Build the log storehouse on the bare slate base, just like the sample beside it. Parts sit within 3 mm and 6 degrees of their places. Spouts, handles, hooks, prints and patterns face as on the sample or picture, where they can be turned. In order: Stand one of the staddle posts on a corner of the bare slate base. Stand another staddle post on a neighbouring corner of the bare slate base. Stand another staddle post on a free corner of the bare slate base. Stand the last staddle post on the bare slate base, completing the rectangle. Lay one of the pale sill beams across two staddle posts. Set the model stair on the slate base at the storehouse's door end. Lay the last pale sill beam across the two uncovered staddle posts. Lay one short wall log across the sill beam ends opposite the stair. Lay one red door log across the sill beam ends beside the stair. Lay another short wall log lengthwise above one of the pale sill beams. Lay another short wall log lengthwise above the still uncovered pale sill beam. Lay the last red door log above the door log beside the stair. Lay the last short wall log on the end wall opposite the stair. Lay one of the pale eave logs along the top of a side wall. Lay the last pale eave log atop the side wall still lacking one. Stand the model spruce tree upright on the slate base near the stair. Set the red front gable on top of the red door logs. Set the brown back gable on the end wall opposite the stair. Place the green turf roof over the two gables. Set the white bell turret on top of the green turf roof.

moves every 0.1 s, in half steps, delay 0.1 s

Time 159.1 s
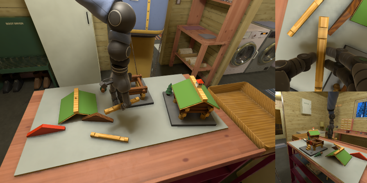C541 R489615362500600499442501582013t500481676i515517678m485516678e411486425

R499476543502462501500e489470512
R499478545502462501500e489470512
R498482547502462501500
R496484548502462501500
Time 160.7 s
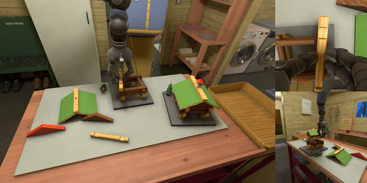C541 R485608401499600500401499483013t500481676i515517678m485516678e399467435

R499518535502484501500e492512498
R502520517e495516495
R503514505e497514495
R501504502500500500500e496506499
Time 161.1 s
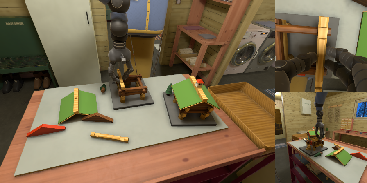C541 R485613407499600500404499474013t500481676i515517678m485516678e398468435

hold
hold
R503502503
R504510501499500502500
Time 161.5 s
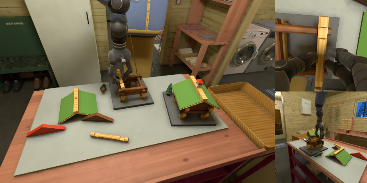C541 R484613407499600500404499474013t500481676i515517678m485516678e398468435

R504516501
R504516501
R503516503
R501514502
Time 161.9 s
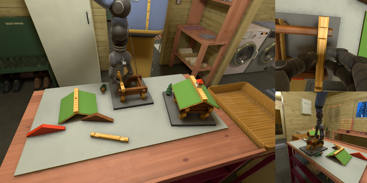C541 R485617407499600500404499474013t500481676i515517678m485516678e399470434

R501510502
R501506502
hold
hold
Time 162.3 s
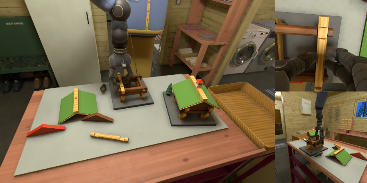C541 R484619407499600500404499474013t500481676i515517678m485516678e399472433

hold
Rt500505498i500496499m500496498
Rt500499500i500499500m500499500
Rt500499500i500502500m500502500
Rt500498500i500503500m500503500
Rt500497500i500504500m500504500
Rt500496500i500504500m500504500
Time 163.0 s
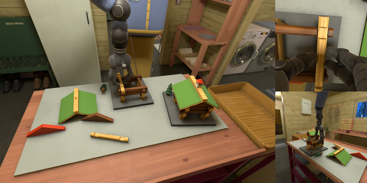C541 R485619407499600500404499474018t500478677i515519678m485519678e399472433

Rt500498500m500504500
Rt500499500i500502500
hold
Ri500501500
R503488503
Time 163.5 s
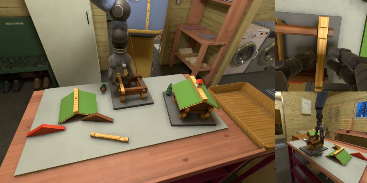C541 R485619407499600500404499474025t500476677i515523678m485523678e399472433

R503474503
R501460496
R500454485
R496462468500506500500t500497500i500502500m500502500
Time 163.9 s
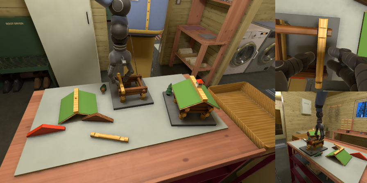C541 R485614407499600500404499474025t500476677i515523678m485523678e398470434

R495476449500516500500e504492501
R495488441500526500500t500498500
R496494445500534500500
R495498455499536502500
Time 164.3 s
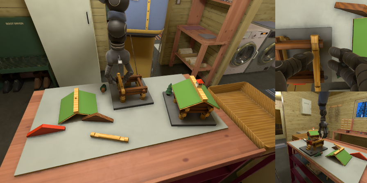C541 R483609396499600500401499487030t500473677i515525678m485525678e399467435

R496498460498536501500
R496500460498538499500
R496502460498538499500
R496502460498538499500
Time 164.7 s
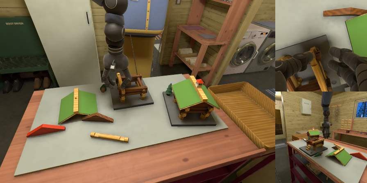C541 R482610386499600500401499515030t500473677i515525678m485525678e399471434

R497502458498538499500
R496504460500536500500
R496504462500536500500
R496504460498536501500e511518490
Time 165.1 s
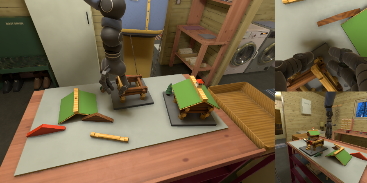C541 R481611378500600501408500538030t500473677i515525678m485525678e400475432

R496506460498538501500e513520489
R498506460500536500500e511524488
R498506460500536500500
R496506460498538499500
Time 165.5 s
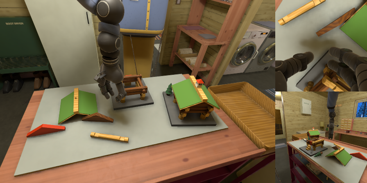C541 R480613368500600501423500564030t500473677i515525678m485525678e402479430

R496508462498538499500
R496508462498536499500
R498510460499536502500
R498512462499536502500
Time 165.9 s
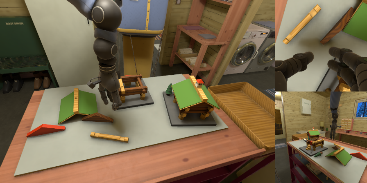C541 R478615359501600500444500583030t500473677i515525678m485525678e404484428

R498512462498536501500
R496510462498536499500
R495514464498538499500
R495516464498538499500
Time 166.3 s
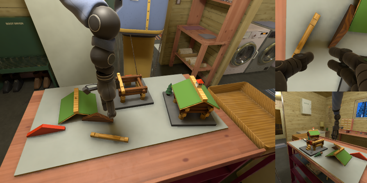C541 R477618350501600501469500595030t500473677i515525678m485525678e407490425

R497518464499538502500
R497520464499536502500
R499524465498536501500e528536487
R498532468498534499500e526538488
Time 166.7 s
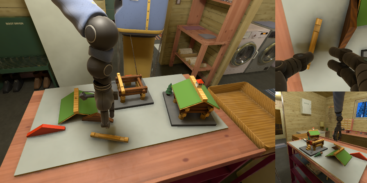C541 R476623342500600501496499600030t500473677i515525678m485525678e412497423

R497540472498526499500
R498542483498516501500
R502532494
R502518501500502500500
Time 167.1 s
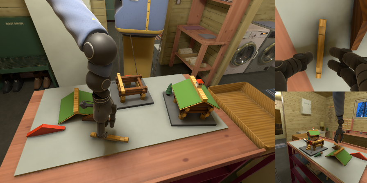C541 R476631337500600500513500599030t500473677i515525678m485525678e416504421

hold
R501498502
hold
hold
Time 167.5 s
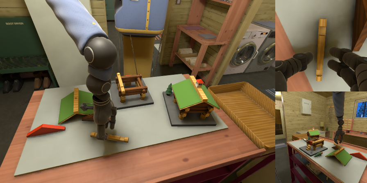C541 R476633337501600500513500599030t500473677i515525678m485525678e417506421

R501508502
R501522502
R501532502
R501534502498498501500t500504500i500495500m500495500
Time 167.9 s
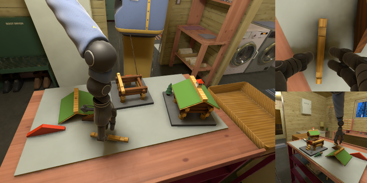C541 R475636337501600500513500599030t500473677i515525678m485525678e417508421

R501530502t500505500m500494500
R501520502t500505500i500495500m500494500
R501512502t500505500i500494500m500494500
R503506503t500505500i500494500m500494500
